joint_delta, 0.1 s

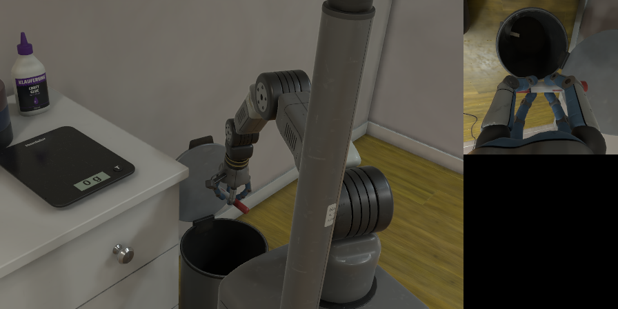R joints 14 72 69 1 27 15, 524 -125 531, 21 -5 -98, 84 -50 21, 20, tips 0 -16 123, 17 0 123, 0 18 123, -19 0 122. Torso joints 20. Camera -458 552 1408, 70 -48 -53, -54 -84 5

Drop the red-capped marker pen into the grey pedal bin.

R502593439495443501485t500511495i485500492m500484491r514500493
